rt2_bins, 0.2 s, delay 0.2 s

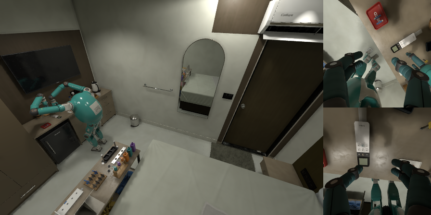R 483 57 129, -1 0 -100, 0 -100 0, 65, tips 0 -42 146, 12 41 147, -12 41 147. L 399 238 270, 0 0 -100, 70 -71 0, 66, tips 0 42 146, 12 -40 147, -12 -40 147. Base. Camera -1501 1485 1414, 12 -81 -57, -99 -16 2

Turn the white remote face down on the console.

0 138 142 111 129 128 121 123 128 128 128 128 128 128 128 128 128 128 132 128 128 128 128 122 128 128 128 128 128 128 128 128 128 128 128 128
